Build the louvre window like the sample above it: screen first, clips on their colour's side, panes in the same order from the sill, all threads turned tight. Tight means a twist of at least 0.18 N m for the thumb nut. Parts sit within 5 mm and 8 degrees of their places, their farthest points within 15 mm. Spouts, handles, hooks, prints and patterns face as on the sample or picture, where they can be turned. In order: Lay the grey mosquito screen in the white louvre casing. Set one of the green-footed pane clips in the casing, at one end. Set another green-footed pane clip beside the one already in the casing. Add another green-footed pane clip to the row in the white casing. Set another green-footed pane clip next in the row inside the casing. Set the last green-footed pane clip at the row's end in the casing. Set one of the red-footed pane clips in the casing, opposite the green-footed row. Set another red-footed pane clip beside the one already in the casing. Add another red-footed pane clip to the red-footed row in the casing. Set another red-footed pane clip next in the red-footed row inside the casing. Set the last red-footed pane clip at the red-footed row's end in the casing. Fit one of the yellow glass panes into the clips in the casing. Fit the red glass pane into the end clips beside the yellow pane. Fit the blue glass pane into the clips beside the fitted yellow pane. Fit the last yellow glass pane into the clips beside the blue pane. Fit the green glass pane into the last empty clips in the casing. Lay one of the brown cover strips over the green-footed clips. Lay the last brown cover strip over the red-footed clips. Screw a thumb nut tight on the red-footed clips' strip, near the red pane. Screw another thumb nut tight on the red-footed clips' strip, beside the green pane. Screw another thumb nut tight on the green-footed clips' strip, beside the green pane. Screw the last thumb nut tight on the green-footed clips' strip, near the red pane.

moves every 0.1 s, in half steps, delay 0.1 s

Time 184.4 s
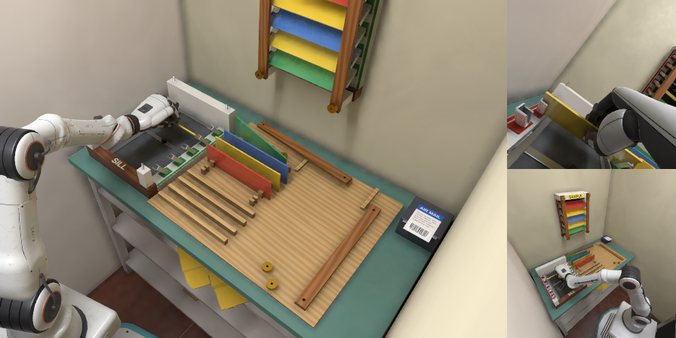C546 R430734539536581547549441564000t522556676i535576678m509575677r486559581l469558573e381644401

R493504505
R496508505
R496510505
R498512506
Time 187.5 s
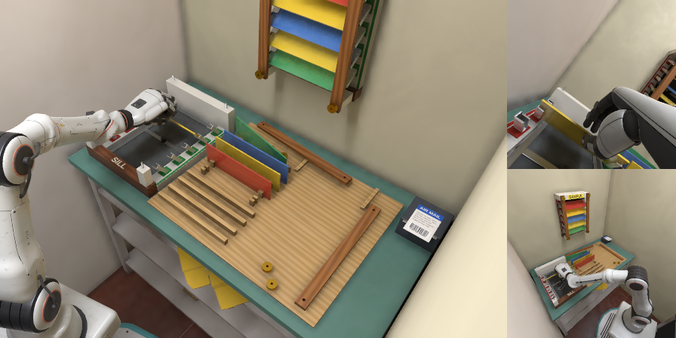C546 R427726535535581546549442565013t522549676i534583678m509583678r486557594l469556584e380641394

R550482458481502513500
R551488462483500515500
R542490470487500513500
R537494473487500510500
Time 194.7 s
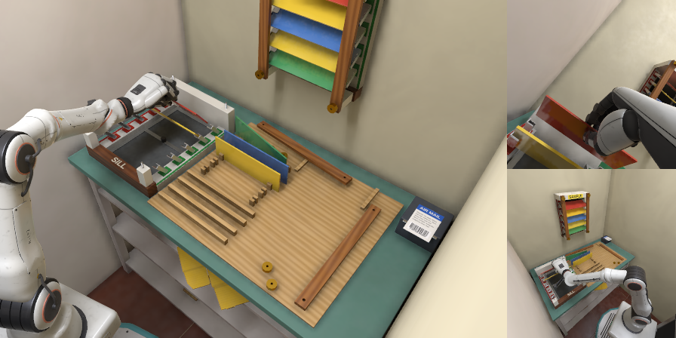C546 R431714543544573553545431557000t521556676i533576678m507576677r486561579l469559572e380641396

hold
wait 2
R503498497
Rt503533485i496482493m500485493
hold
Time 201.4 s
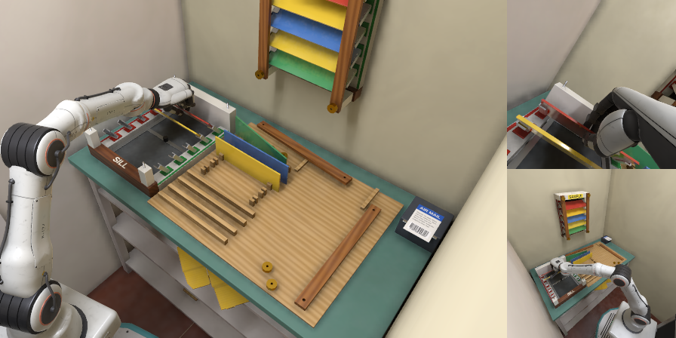C546 R439731553522591534557460572005t521551677i533577678m509577676r486561579l469559572e387650410

Rt500498499
Rr500499502l500499502
Rt500500501i500502501m500502501
Ri501502500m500502501r500497508l501497507
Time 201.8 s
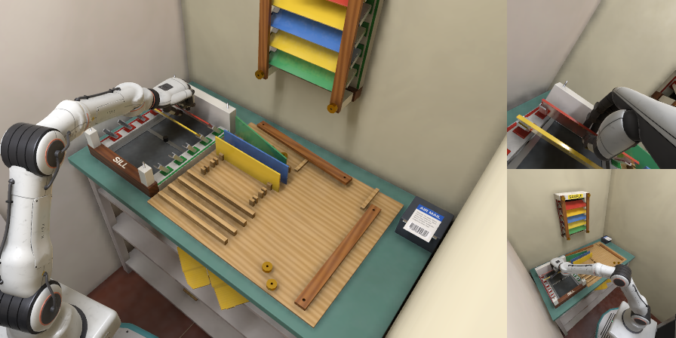C546 R439731553522591534557460572010t521549676i533581678m509581676r486560580l469559573e387650410

Rr500498506l501499504
Ri501501500m500501501r500496506l501498508
R500496497r500498505l501499506
R493482489
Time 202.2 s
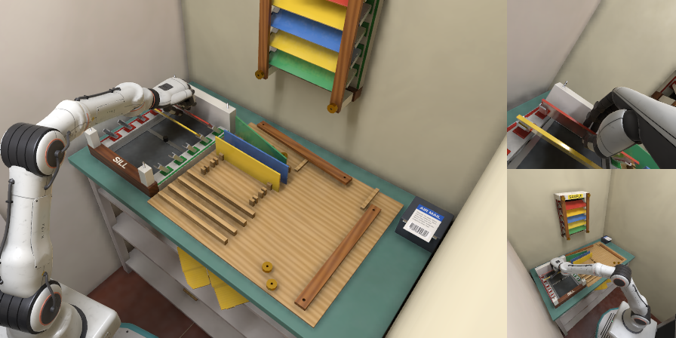C546 R439731553522591534557460572012t521550677i534583678m509583678r486556588l469556581e387650410

R488466480r500500503
R493458471r500501502l500500501
R508462465497500500500t500499500m500501500r500501502
R539474455495500503500r500501502
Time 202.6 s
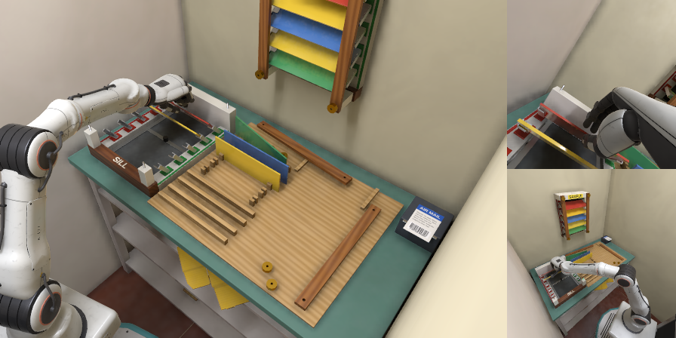C546 R438724548522591534557460571012t521550677i534583678m509583678r486556592l470556584e386647405

R570486446493500505500
R585492443492500507500i500501500
R588492442491500505500
R589490441491502505500
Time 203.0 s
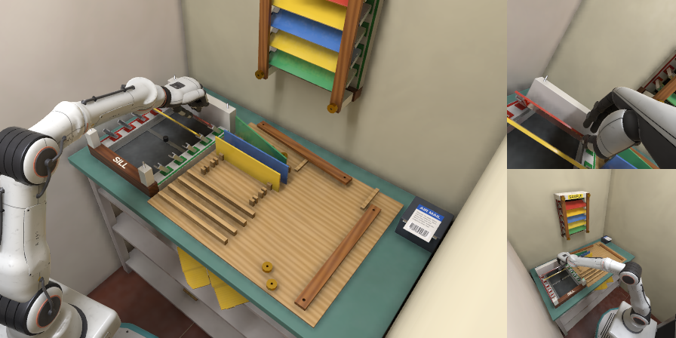C546 R453722537519594529558466573014t521549677i534583678m509584678r486557594l469555584e389644399

R589490441489502507500
R588490442489502507500
R591490442489502507500
R587490444491500505500
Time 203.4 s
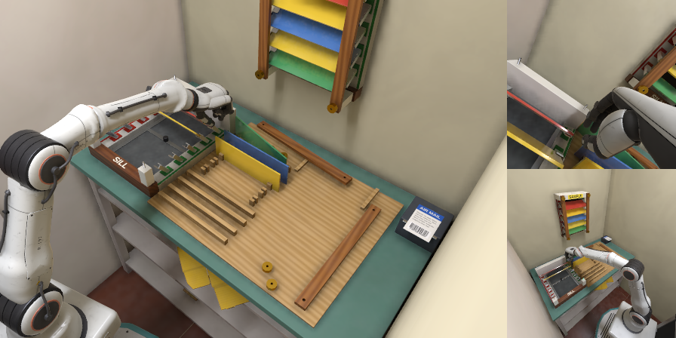C546 R475720523514597521561475575014t521549677i534584678m509584678r486557594l469555584e397644396

R588488442491500505500
R586488441491502505500
R585490443492502504500
R573494451493500502500
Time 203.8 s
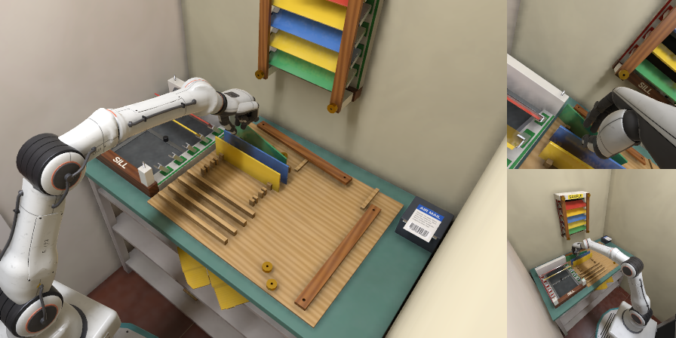C546 R494718510509599514562483576014t521549677i534584678m509584678r486557594l469555584e405647395

R556498460493500502500
R538508472
R523518485
R510520490
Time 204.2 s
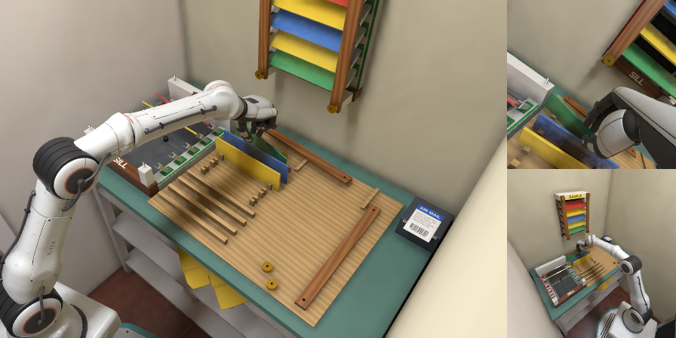C546 R503719504508599511562486577014t521549677i534584678m509584678r486557594l469555584e409649395

R501516496
R498508499
hold
hold
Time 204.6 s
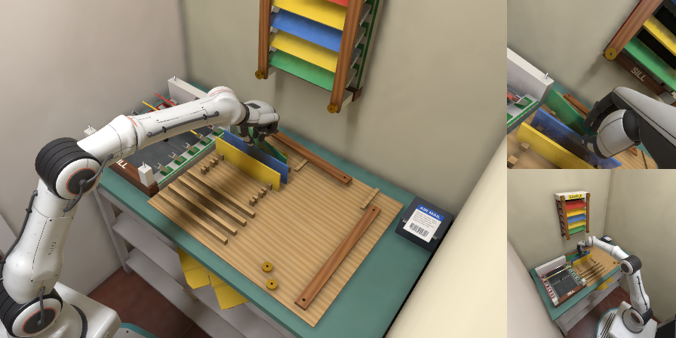C546 R504723504508599511563486577014t521549677i534584678m509584678r486557594l469555584e410649396

hold
hold
hold
R496498499
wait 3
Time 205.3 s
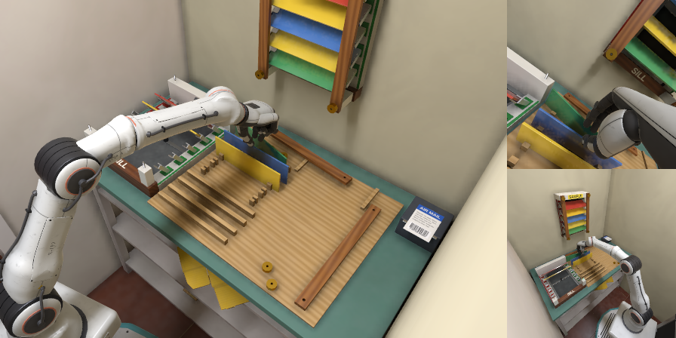C546 R504723504509599511563486577014t521549677i534584678m509584678r486557594l469555584e410649395

R501514498497500503500
R503530500495502503500
R503540500
R498536499
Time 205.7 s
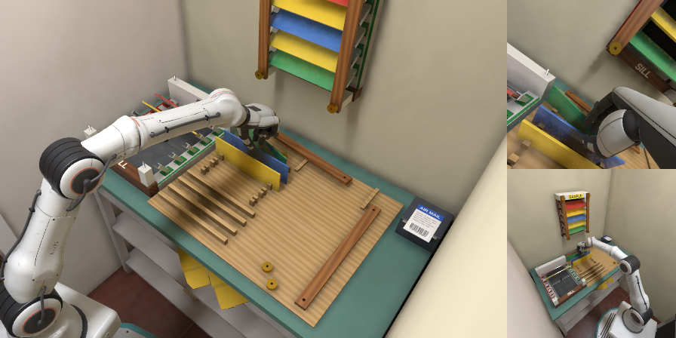C546 R505727504507599508563489577014t521549677i534584678m509584678r486557594l469555584e411650397

R500528497
R498520499t500504500i500497500m500497500
R497510497t500506500i500495500m500494500
R495504496i500495500
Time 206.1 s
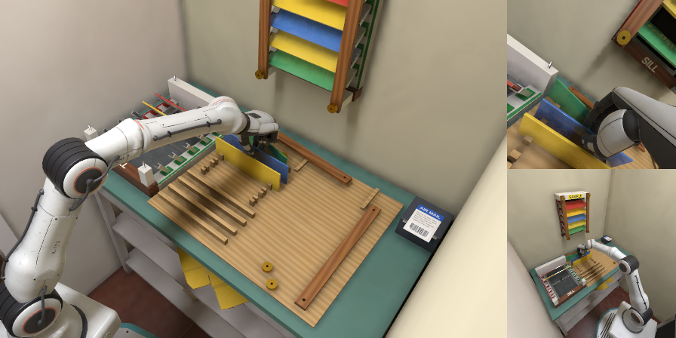C546 R505733504507599508563489577010t521551677i534583678m509582678r486557594l469555584e412651398

Rt500505500i500495500m500494500
Rt500501500i500495500m500499500
Ri500494499
Rt502515495i498494497m499493496r500500498l501500499
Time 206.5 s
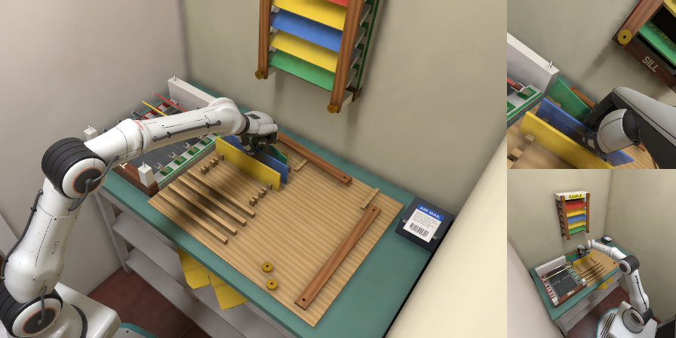C546 R504733503507599508563489576003t521553678i534577679m509578679r486557594l469555584e412651398

Rt503529488i497489495m498486493r500500496l501501496
Rt505539483i496484493m498482491r500500496
Rr500500496l501501496
Rt505536484i496483493r500500496l501501497
